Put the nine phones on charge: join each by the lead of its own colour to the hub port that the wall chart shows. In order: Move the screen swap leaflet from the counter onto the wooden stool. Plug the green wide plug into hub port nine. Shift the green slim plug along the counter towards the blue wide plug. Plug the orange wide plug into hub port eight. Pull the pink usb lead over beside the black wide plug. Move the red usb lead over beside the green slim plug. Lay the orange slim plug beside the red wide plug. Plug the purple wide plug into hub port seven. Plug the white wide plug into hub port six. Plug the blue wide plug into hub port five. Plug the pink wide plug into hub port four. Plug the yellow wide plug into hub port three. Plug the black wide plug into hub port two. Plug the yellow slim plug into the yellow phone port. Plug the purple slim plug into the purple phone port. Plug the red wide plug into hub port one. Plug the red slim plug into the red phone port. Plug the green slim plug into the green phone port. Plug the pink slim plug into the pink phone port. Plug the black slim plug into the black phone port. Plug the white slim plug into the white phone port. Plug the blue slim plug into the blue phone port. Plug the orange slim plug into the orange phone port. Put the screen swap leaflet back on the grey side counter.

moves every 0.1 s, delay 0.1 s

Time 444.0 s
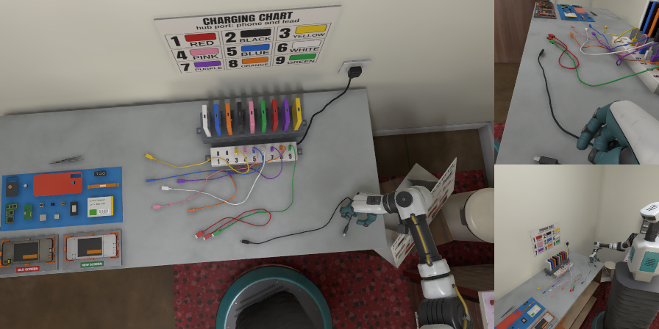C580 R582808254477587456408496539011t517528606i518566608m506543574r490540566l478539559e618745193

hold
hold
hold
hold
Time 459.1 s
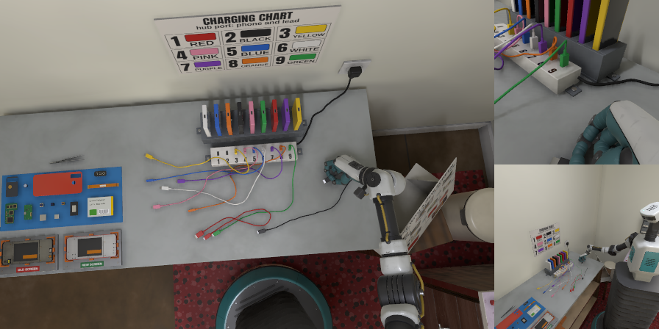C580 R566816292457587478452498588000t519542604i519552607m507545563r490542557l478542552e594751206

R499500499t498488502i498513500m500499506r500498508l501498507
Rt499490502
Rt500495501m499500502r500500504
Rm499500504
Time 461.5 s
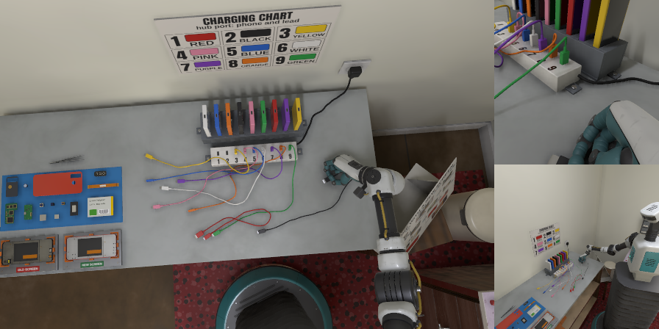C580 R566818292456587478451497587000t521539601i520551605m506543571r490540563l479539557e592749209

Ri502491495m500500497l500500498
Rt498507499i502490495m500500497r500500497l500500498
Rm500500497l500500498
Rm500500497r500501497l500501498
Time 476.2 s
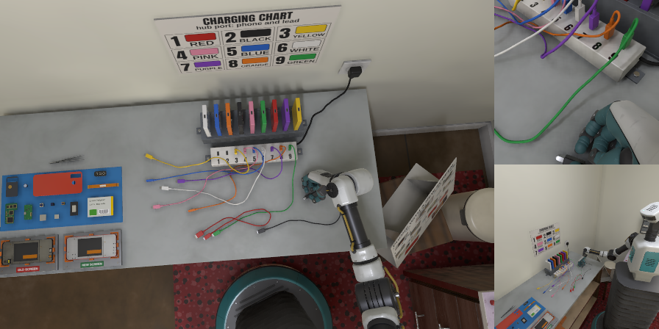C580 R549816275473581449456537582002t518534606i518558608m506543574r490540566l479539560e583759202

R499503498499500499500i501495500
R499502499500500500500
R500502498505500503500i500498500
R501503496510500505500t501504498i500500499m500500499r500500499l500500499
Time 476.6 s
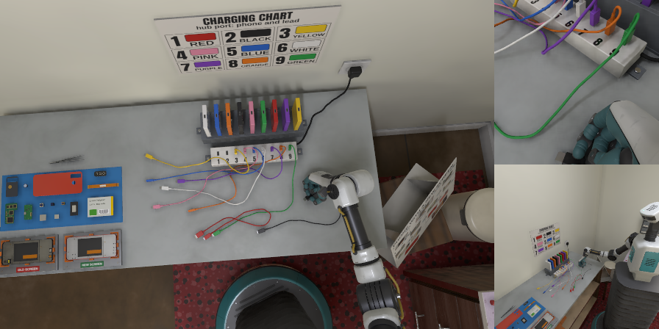C580 R550816275473581448456538581001t517533607i519553607m506543574r490540566l479539560e583759202

R501503496512500507500t501506497i500499498m500500497r500500497l500500497
R501503496512500507500l501500497
R501504496513500508500t500506498i500498500m500500497r500500497
R501505496514500508500t500505498m500500497r500500497l501501497
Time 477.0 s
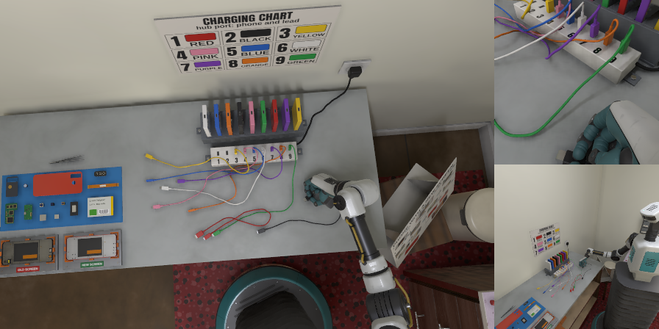C580 R550817274466586461453521586000t518535606i519552605m506543572r490540563l479539557e590761194

R501506497513501507500i500499501m500500497
R500507499511501506500t500505498i500500501m500500497r500500497l500500498
R500508499506500504500m500500497r500500497l500500498
R499508498m500500497l500500498
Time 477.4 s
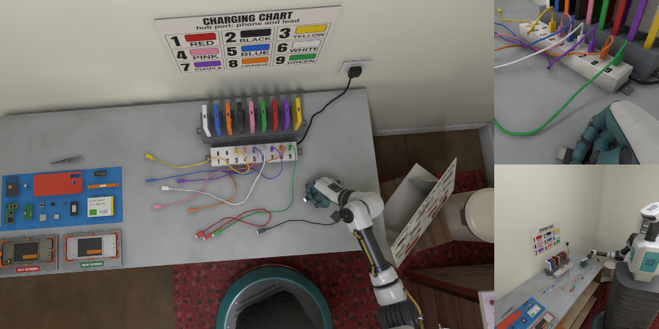C580 R550818274458588477452500588000t518536606i520549604m506544568r490540560l479540554e597762187

R499508498500500500500m500500497r500501498l500501498
Rm500500497
Rm500501498r499501499l500501499
Rr499501499l500501499
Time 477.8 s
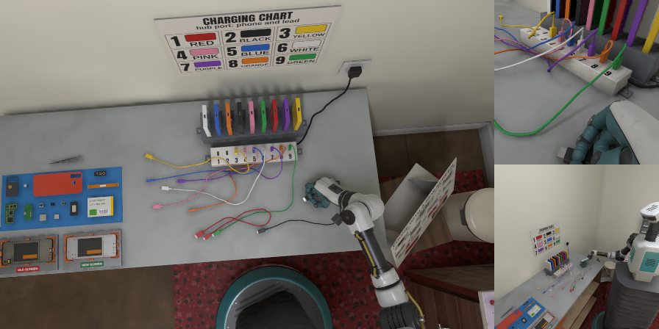C580 R550818274456588480452497588000t518537606i520549603m506544564r490541558l479540552e598762186

R500507498m500501499
R500502498r500501499l500501499
R501495499r500501499
R503490501t500503499
R506485503t501503498i500498500m500500501r500501500
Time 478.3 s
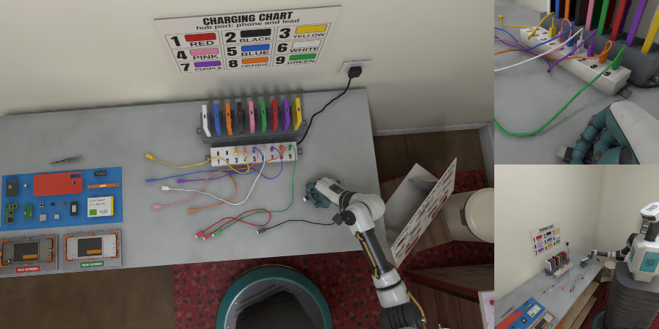C580 R551816274457588479452497588000t517538606i520551605m506545563r490542556l478542551e600761186

R509485504t501503498i500498500
R509489504m500501500r500501500
Rt500504499i500498500m500500499
hold
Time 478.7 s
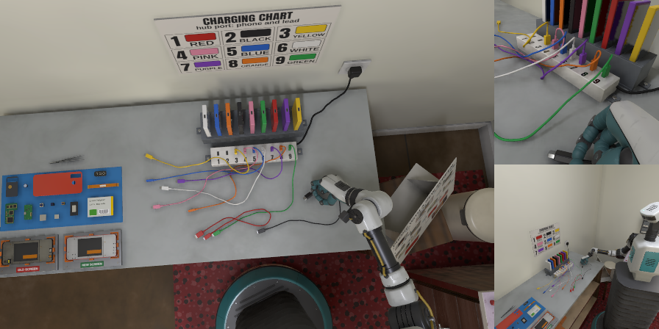C580 R554811275457588479452498588000t518539605i520550606m507545563r490543556l478542551e603759187

hold
Rt500502499i500499500m500500501
Rt500501499i500499500m500500502r500500501l500499501
Rt500499500i499504501m500498503r500500503l501498504
Rt501495500i499509501m500500505r500499505l501498506
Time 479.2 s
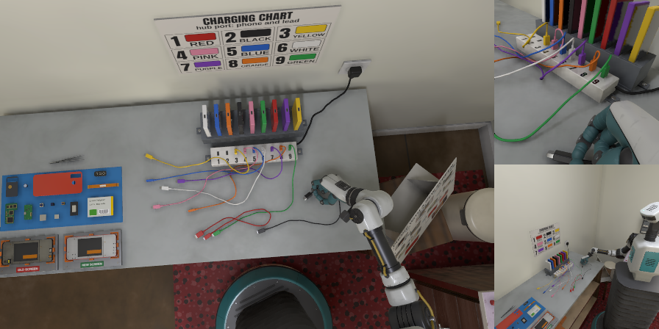C580 R554811276457588479452497588000t517539606i519550607m507545563r490543556l478542551e603759187

Rt501494501i499510501m500499506r500498505l501498507
Rt500495500
Rm500500502r500500502
R498501500498499499500m500500505r500500502l500500501
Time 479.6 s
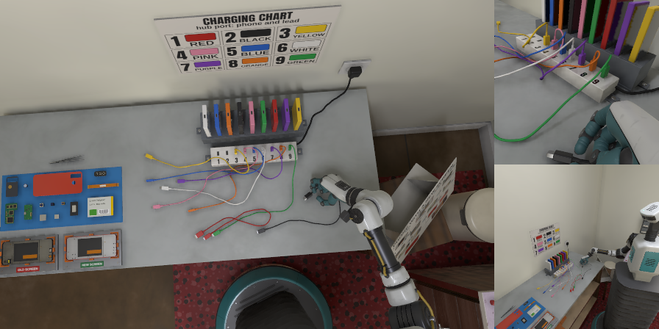C580 R554811276456588479452497588004t518533607i518560608m507543570r490541562l479539558e603759187

R496501501495498496500r500500502
R493502503490496493500r500500502
R489503504486494491500r500500502
R488503504485493490500r500499501
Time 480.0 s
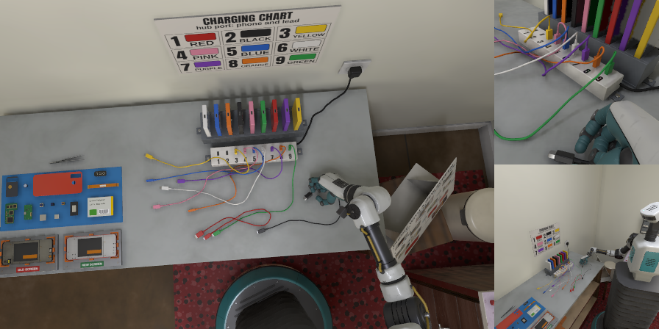C580 R552812276463587468449510585005t517533606i518561608m507543574r490541565l479539559e595759195

R489502503486494490500r500499501
R491503502488495492500
R494504500493497495500
R497506500497498497500
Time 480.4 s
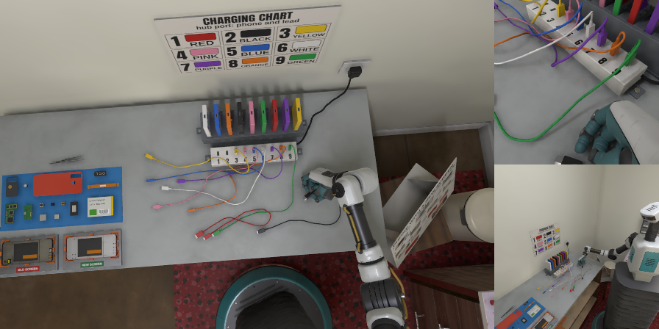C580 R549813277476583449445532577005t517533606i518561608m507543574r490540566l479539559e582757205

R499507499499499499500
R499507499
R500506499
R500505499
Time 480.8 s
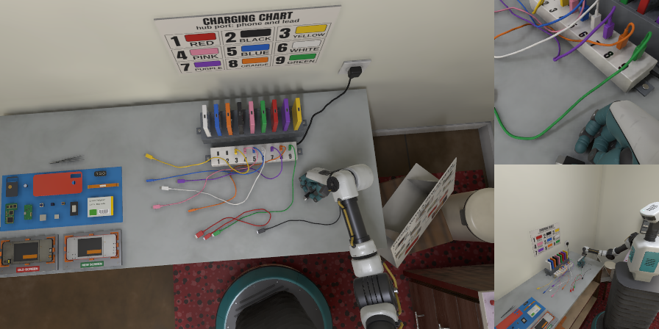C580 R549815277478582447444534576005t517533606i518561608m507543574r490540566l479539559e580756206

hold
R500502499501500500500
R501502498502500501500t500501500
R502503497504500503500
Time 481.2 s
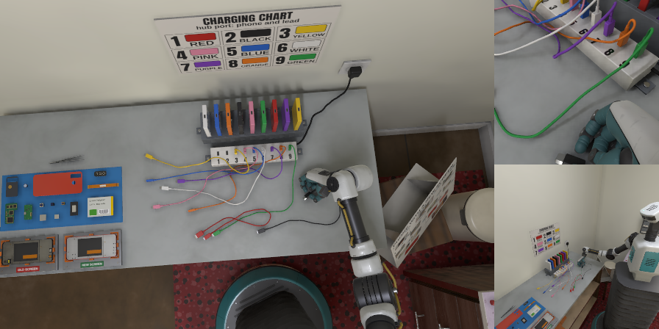C580 R549816276478582448444534576005t518532606i518561608m507543574r490540566l479539559e580756206

R502503496506500505500
R501503496508500506500
R501503496508500506500
R501503497506500505500
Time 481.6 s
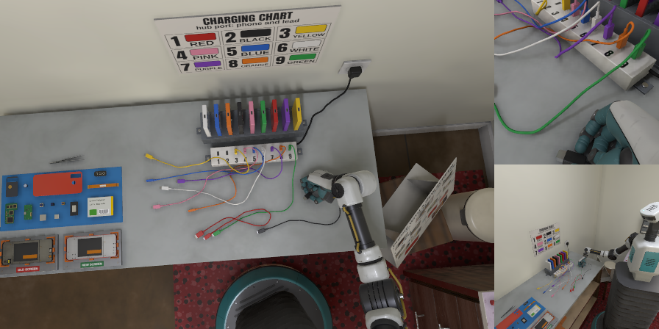C580 R549817276472585456442522579004t518533606i518561608m507543574r490540566l479539559e587759200

hold
Ri499500500
hold
hold
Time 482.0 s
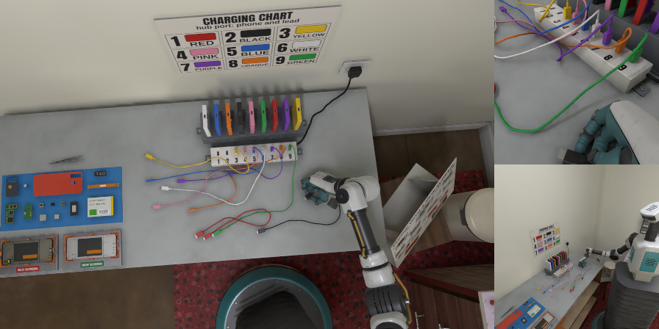C580 R550818275470586459441517579004t518533606i518561608m507543574r490540566l479539559e588759198

R500501499504501502500
R499502499508501505500
R500503499511501508500
R500504499512500508500
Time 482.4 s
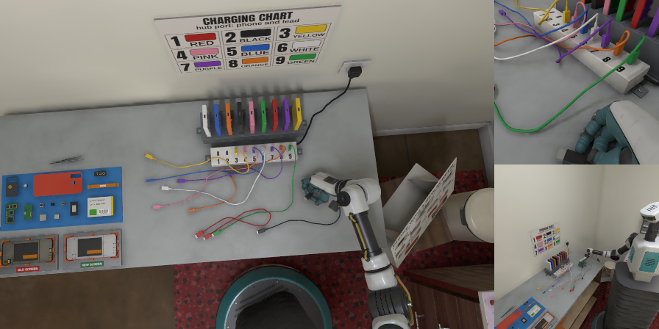C580 R550818275467587464442511581005t518533606i518561608m507543574r490540566l479539559e590760196

R500505499508500505500
R498505500
R498505500500500501500i500499500
R498504499t499500501
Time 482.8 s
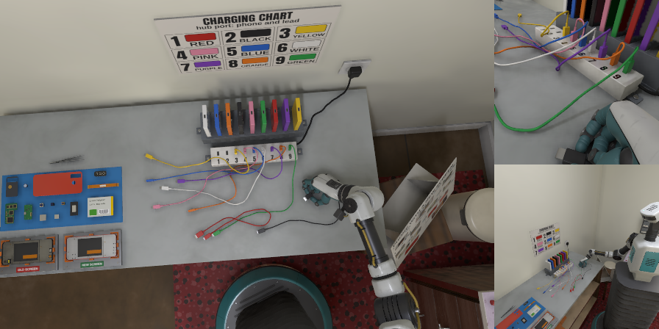C580 R550819276460588475442497581005t518533606i518562608m507543574r490540566l479539559e594760192

Rt500504499i501496498m500500499r500500499
Rt500509497i502492496m500500497r500500497l501501498
Rt500513495i502488494
Rm500500497r500500497l501500497
